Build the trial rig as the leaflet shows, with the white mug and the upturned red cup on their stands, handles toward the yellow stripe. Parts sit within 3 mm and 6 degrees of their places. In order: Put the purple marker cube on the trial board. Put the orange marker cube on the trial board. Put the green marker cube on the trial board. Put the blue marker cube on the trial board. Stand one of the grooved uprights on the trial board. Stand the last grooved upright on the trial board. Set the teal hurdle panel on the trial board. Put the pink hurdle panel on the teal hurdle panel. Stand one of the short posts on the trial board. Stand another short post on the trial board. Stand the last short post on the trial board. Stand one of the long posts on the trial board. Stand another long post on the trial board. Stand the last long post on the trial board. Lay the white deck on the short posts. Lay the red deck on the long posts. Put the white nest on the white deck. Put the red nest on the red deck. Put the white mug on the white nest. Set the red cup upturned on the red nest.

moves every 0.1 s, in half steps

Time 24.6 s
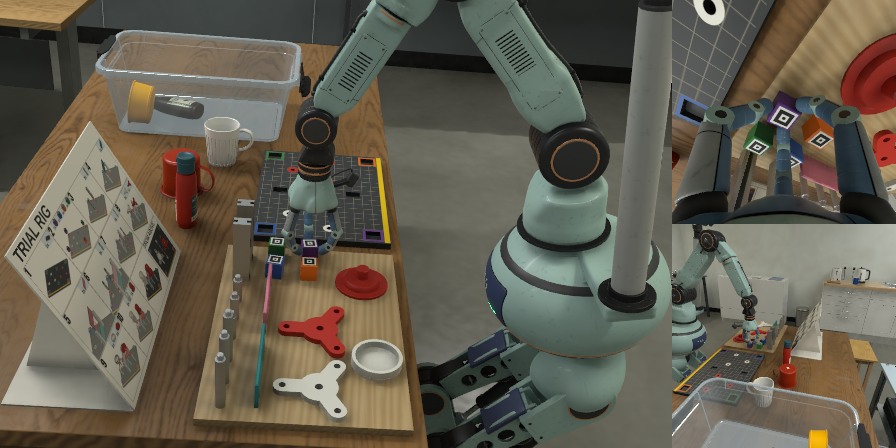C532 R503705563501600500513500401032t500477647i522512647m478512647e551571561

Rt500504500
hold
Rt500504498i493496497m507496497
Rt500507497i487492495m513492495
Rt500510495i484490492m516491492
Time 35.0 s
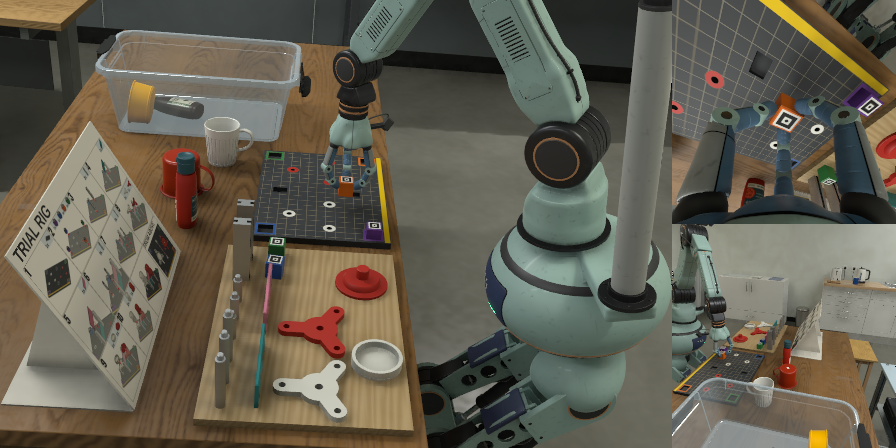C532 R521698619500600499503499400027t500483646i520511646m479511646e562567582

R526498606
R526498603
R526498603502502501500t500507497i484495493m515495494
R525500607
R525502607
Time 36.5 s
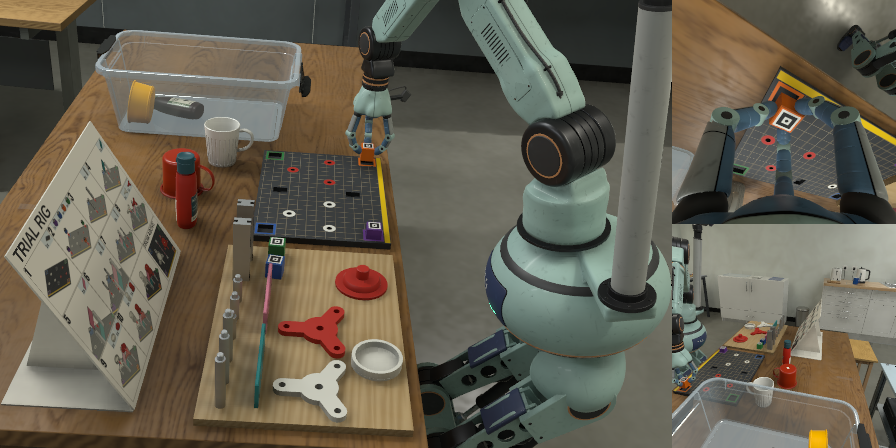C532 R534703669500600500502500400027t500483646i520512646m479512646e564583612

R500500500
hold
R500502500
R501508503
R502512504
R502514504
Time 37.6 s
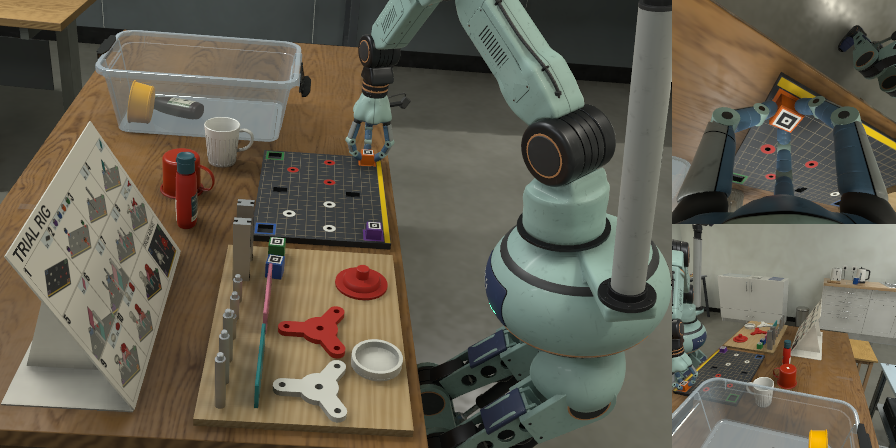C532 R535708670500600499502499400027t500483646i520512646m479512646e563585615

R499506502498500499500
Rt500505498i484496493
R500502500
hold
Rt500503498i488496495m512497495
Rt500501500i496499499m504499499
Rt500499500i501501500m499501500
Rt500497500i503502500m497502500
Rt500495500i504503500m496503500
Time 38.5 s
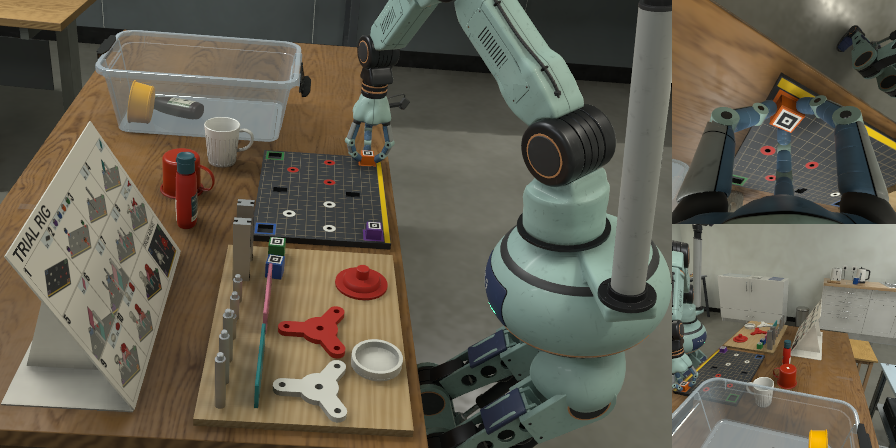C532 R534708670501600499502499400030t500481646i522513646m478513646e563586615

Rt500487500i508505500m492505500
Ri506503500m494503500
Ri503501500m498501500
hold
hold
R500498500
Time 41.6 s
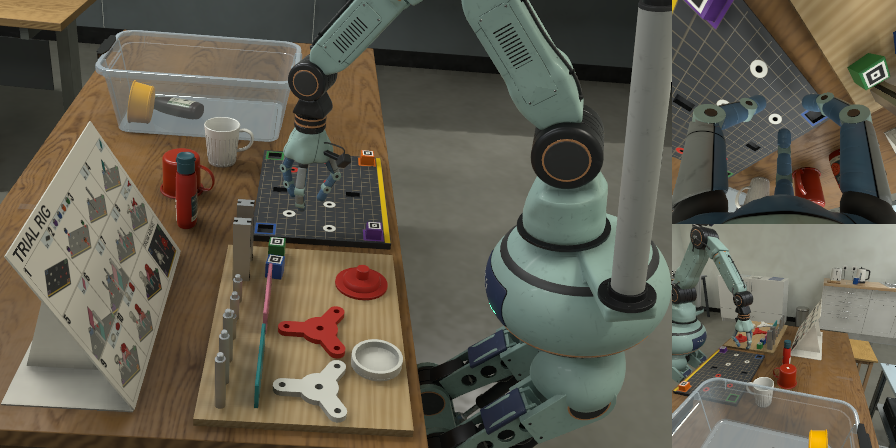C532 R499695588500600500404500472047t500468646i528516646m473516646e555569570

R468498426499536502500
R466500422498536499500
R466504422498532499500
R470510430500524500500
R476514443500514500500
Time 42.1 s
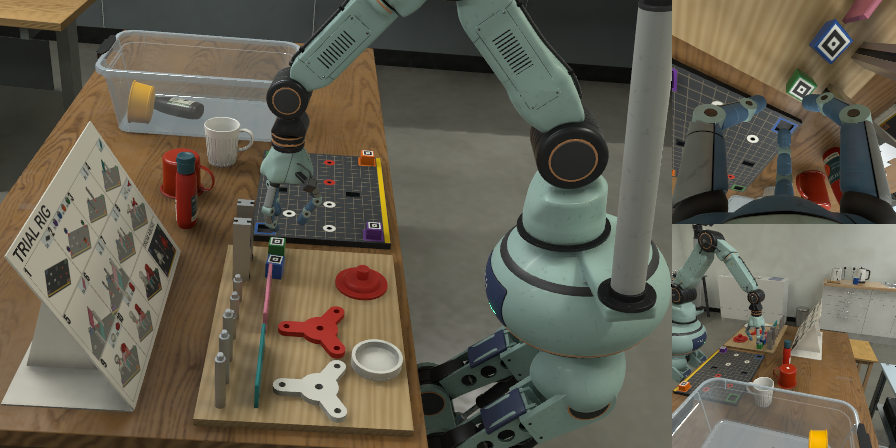C532 R490696568501600501400501502047t500468646i528516646m473516646e551572563

R486514465
R492512483
R497510493499500502500
R499506497
R500502500
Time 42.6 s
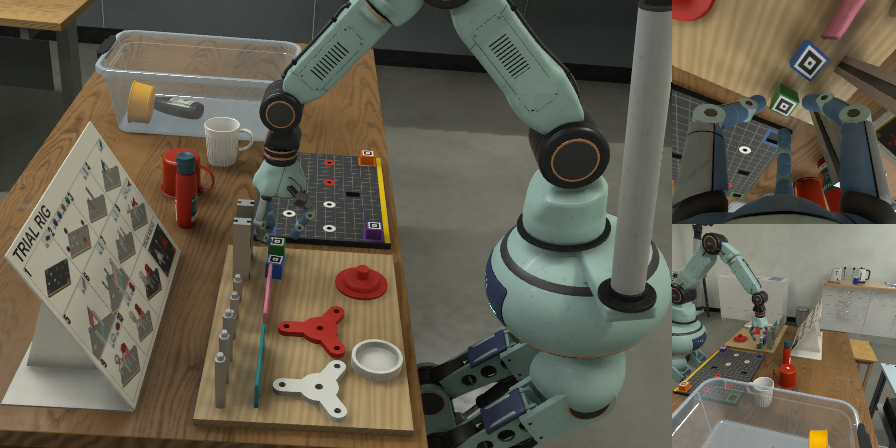C532 R488699563500600500400500504047t500468646i528516646m473516646e548574561

hold
hold
R502512501499500502500
R502524501
R502528501499500502500
R500522500
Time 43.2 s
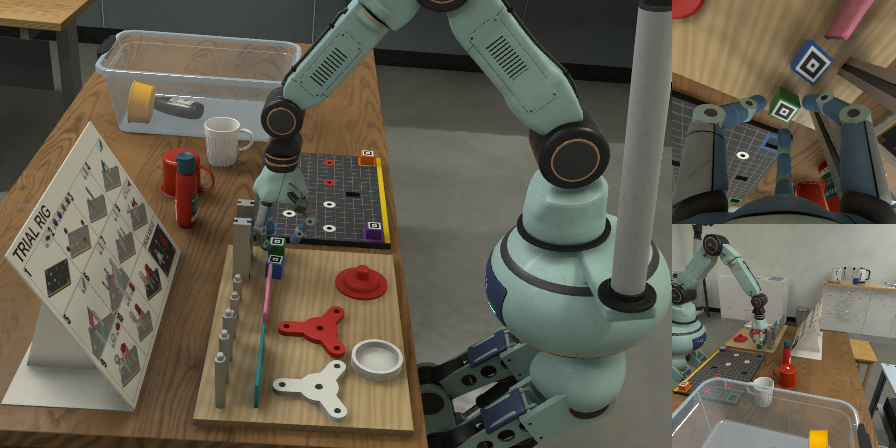C532 R488703563499600500400499504047t500468646i528516646m473516646e546576561

R500516500
R500510500
hold
hold
hold
Rt500504500i496498500m503498500
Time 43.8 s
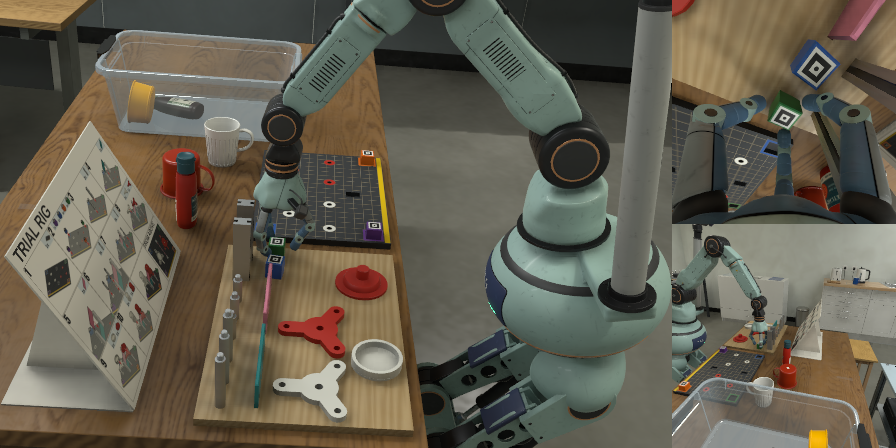C532 R488705563499600499400499504047t500468646i528516646m473516646e545577561

hold
Ri496498500m503498500
Rt500504500i496498500m503498500
Ri496498500m503498500
Rt500503500i496498500m503498500
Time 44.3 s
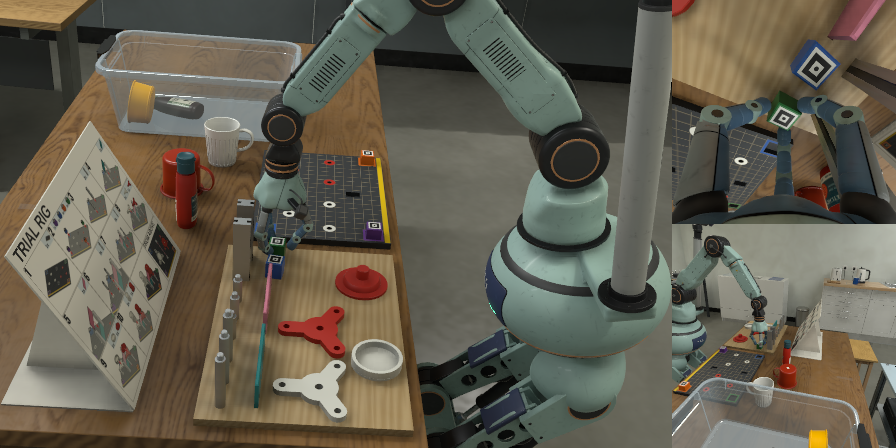C532 R488705563499600499400499504035t500475646i522513647m477513646e545577561

Rt500503500i496498500m503498500
Rt500503500i501500500m499500500
Rt500503501i501500500m499501500
Rt500501501
Rt500502499i493496498m506497498
Rt500507497i487493495m512493496
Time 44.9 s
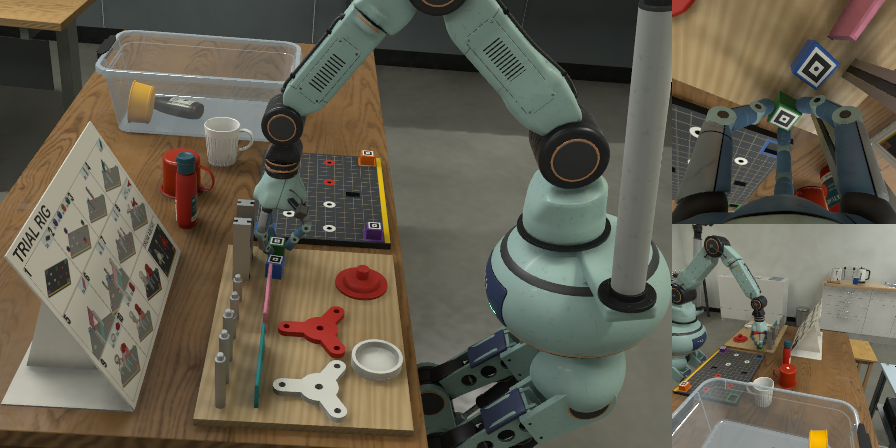C532 R488705563499600499400499504031t500478646i521511647m478512646e545577561

Rt500510495i484491493m516491494
hold
R501494506
R503480514m514494494
R508472536
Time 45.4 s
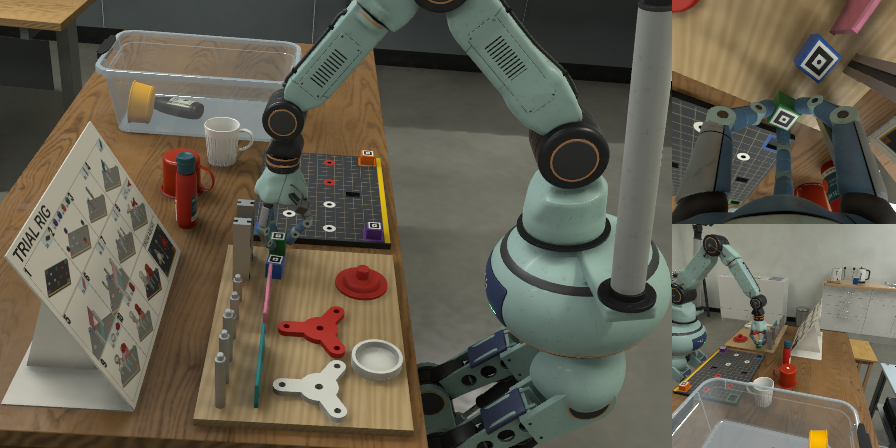C532 R489702565499600499400499504028t500480645i520510646m479511646e546576562

R516474566t500508497
R521482588
R524488597
R525494600501498498500
R523496604
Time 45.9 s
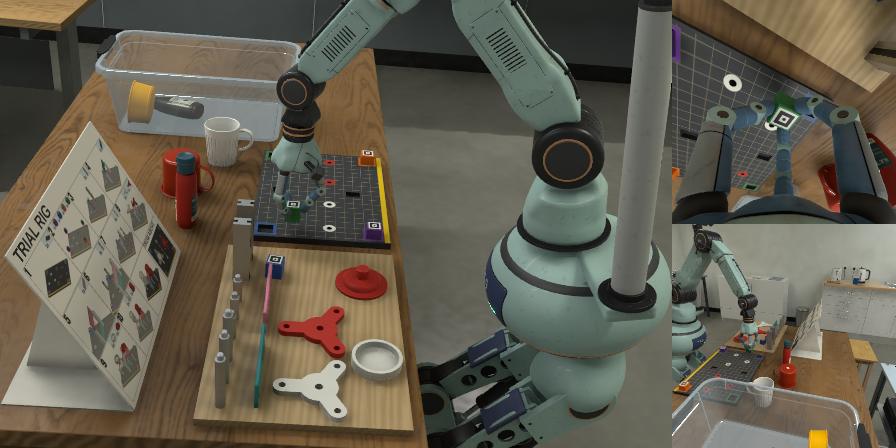C532 R495699590499600499400499503028t500479646i520510646m479511646e551573571

R517498605
R512498606502498501500
R505498606
R500498606501498498500
R491498605501498498500i485494494m514493494
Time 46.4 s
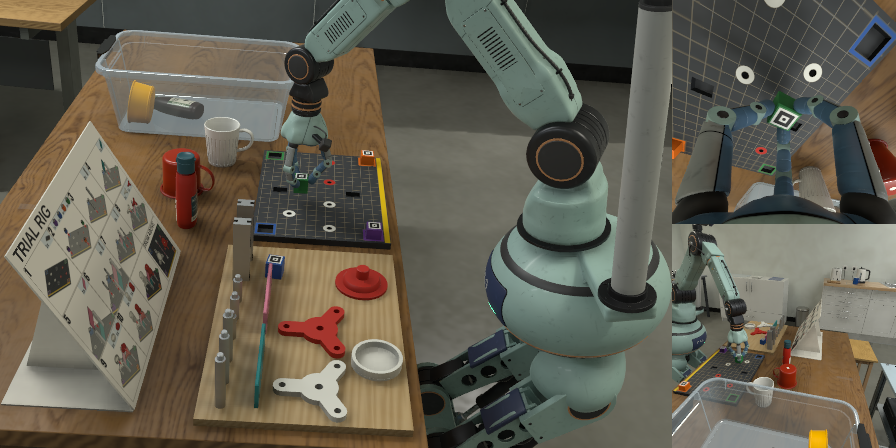C532 R497698619500600499400500501028t500479646i520510646m479511646e551576584

R484498605
R476498603
R471498600502498501500
R465500598
R461500598
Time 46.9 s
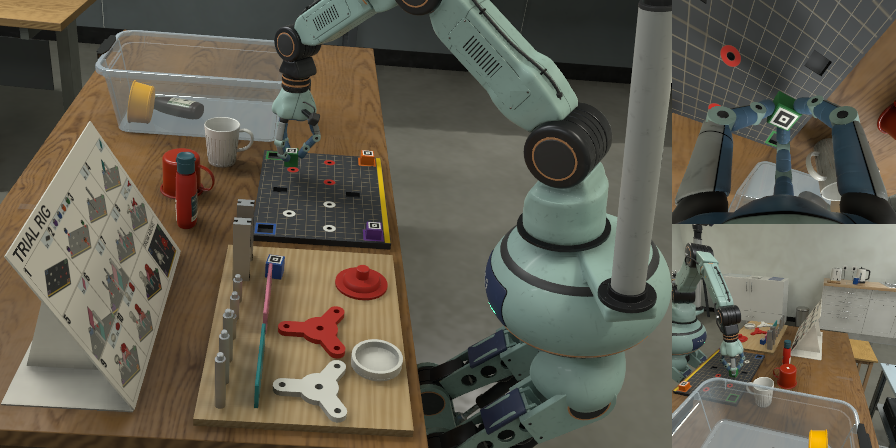C532 R489697646500600499400500500028t500479646i520510646m479511646e547588598

R459504597503498499500
R461508593
R467512580
R474518561
R482518536
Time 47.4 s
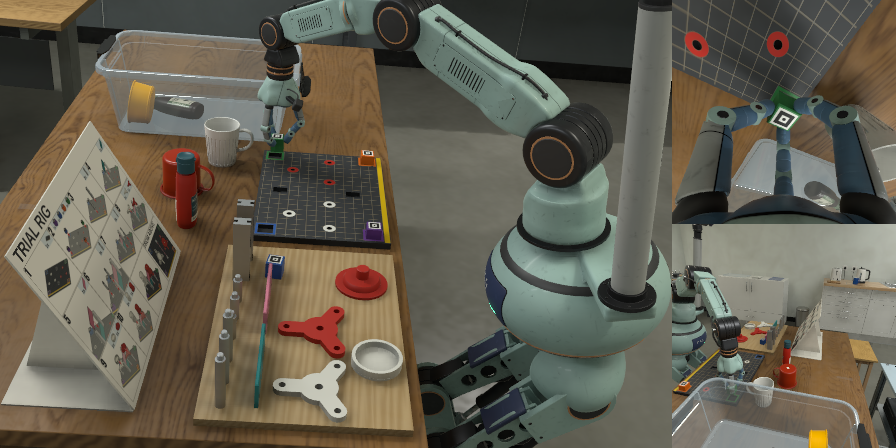C532 R481700667501600500400501499028t500479646i520510646m479511646e542609612

R492518516
R499514506
R499508502
R500504500
hold
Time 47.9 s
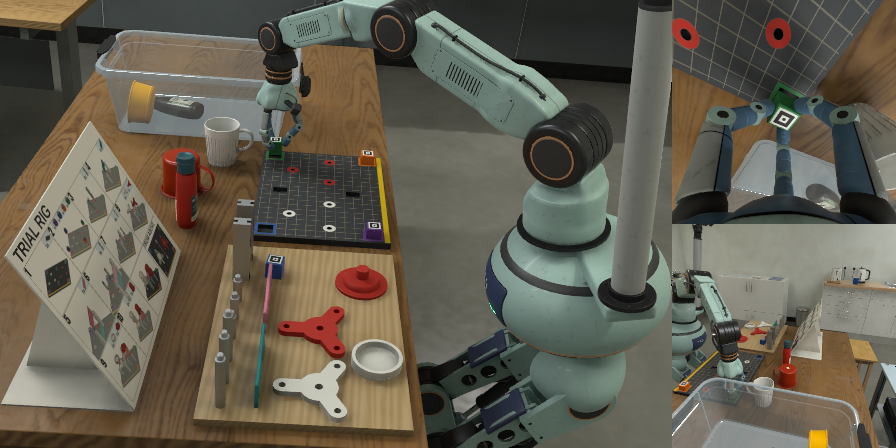C532 R480703669500600500400500499028t500479646i520510646m479511646e541614614

hold
hold
R498504499499498502500
R497510498499496502500
R498512499
R499510497
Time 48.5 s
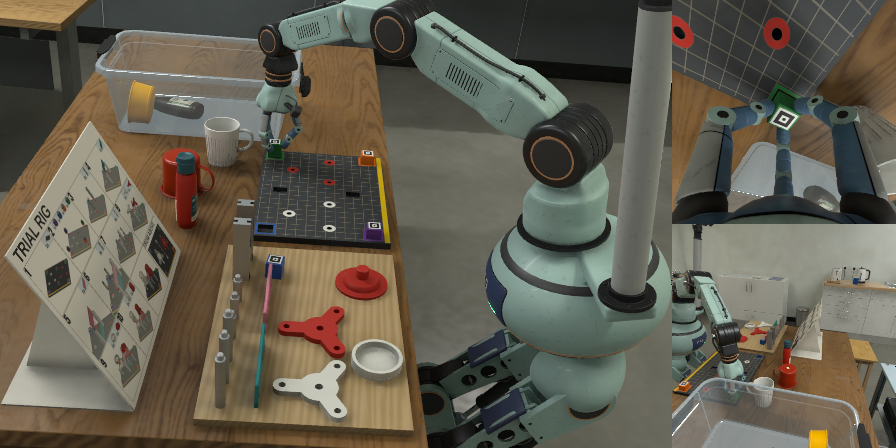C532 R480705668499600500400499498028t500479646i520510646m479511646e541614614

R501512498
R502512501499500502500
R502514501500500504500
R502512501500500504500
hold
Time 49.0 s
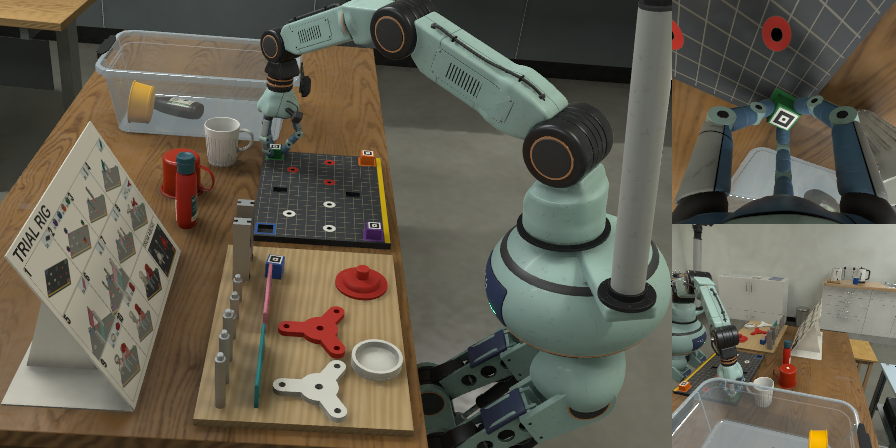C532 R480708668497600499400497498028t500479646i520510646m479511646e541614614

R500500500499500502500
R500502500
hold
Rt500505498i488496495m512495495
Rt500502500i496498499m504498499
Rt500499500i501500500m499500500
Rt500497500i503502500m497502500
Rt500495500i504503500m496503500
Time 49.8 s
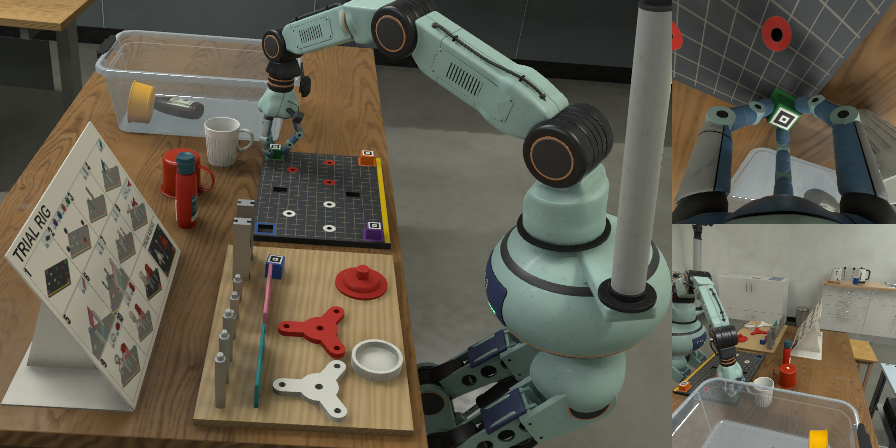C532 R480708668496600499400496498032t500478646i521511647m477511646e542614614

Rt500490500i507505500m493505500
Rt500492500m496504500
Rt500495500i503503500m498502500
hold
hold
R500498500
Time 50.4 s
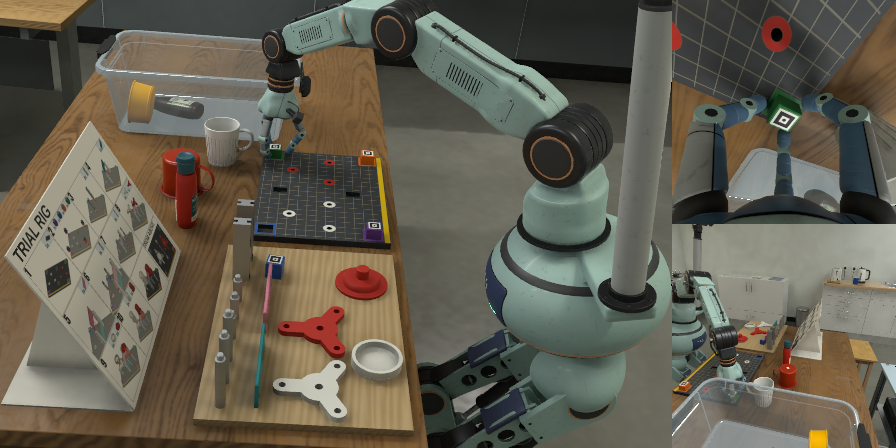C532 R480708668496600499400496498047t500469646i527516647m472516646e542614614

hold
R500496500
R500480500
R500462493
R502450466
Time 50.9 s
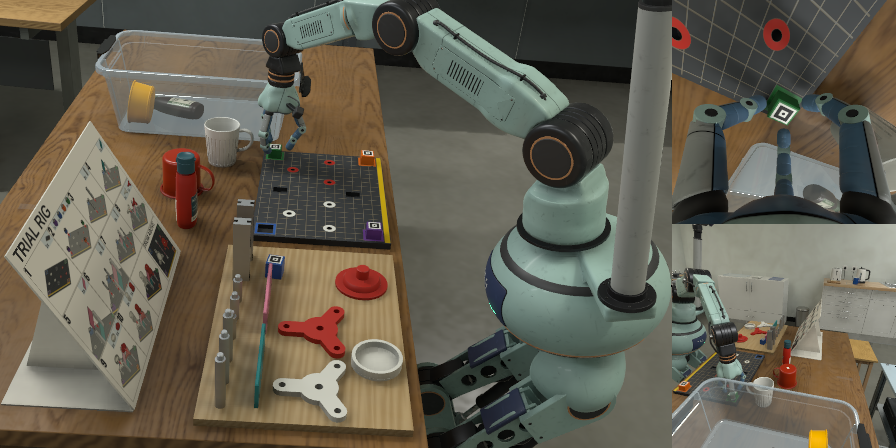C532 R480703668496600499400496498047t500469646i527516647m472516646e542611613

R504450432
R506458407501502498500
R507472394499504497500
R508478392498504499500
R509480390498504499500
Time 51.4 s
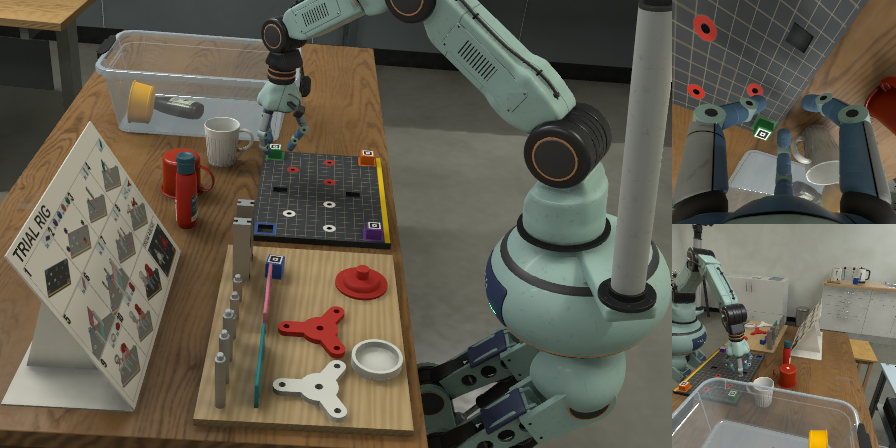C532 R482694644496600500400496500047t500469646i527516647m472516646e545590598

R508480392499504497500
R507478389499504497500
R506480391498504499500
R508480392498506499500
R508480392
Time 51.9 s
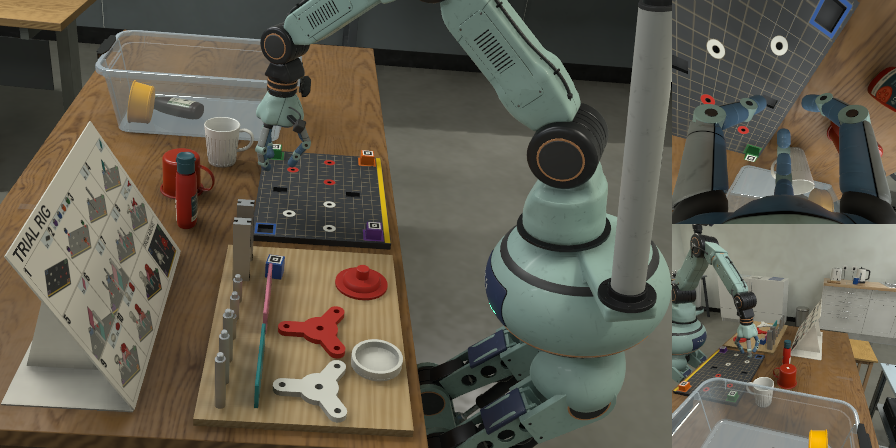C532 R484688614497600500400497504047t500469646i527516647m472516646e549577582

R506480391498504499500
R508480392499504497500
R507480394499504497500
R506480391498504499500
R507480389498504499500
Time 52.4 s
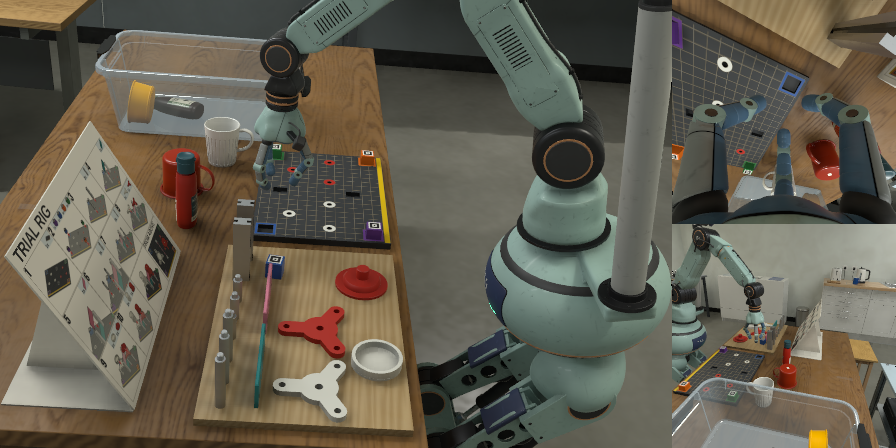C532 R486683584498600500400498508047t500469646i527516647m472516646e555569568

R508480392498504499500
R508480392498504499500
R508488392497504498500
R508502399499504497500
R505540420
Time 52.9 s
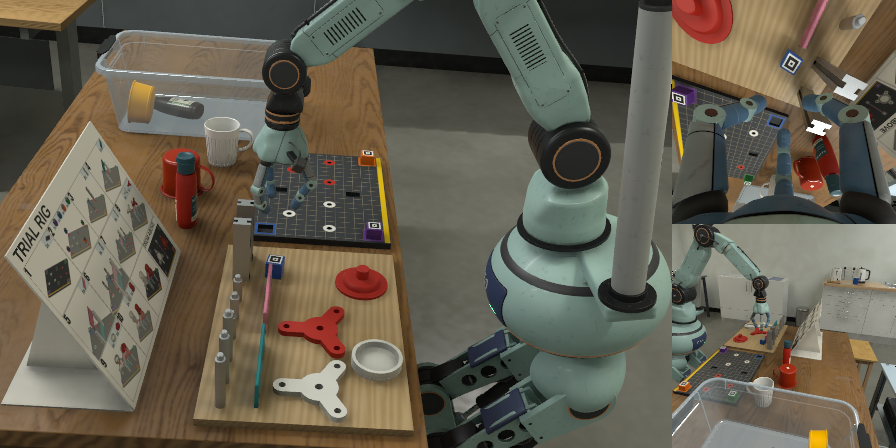C532 R488680555499600500401499512047t500469646i527516647m472516646e558566558

R504574448498502499500
R501580475
R501564491
R501544498
R500526500
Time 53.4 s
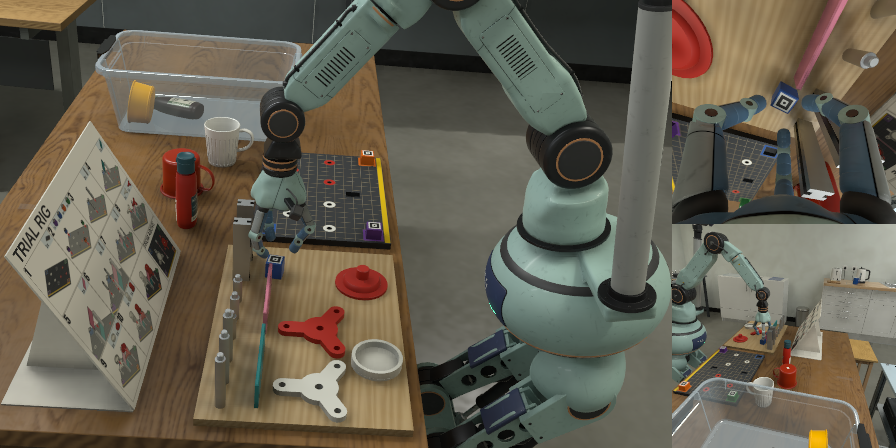C532 R488697548500600500401500513047t500469646i527516647m472516646e549573554

R500512500
R502506501
hold
R500502500
hold
